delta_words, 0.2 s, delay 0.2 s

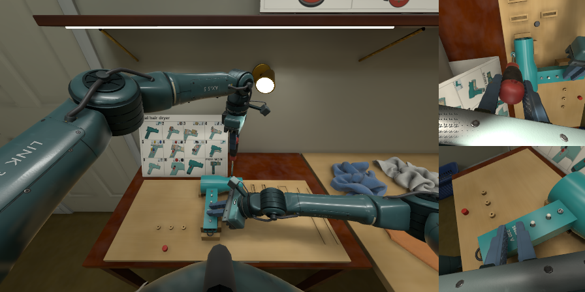R -25 474 258, -79 57 22, 26 0 97, 14. L 54 317 425, 0 100 0, -35 0 -94, 31. Base. Head 0 38. Camera 1289, 0 61 79, 100 0 0

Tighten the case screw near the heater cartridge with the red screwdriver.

R down 1 tipaway 0 L right 3 down 2 near 1 cw 48 tipright 1 close 31
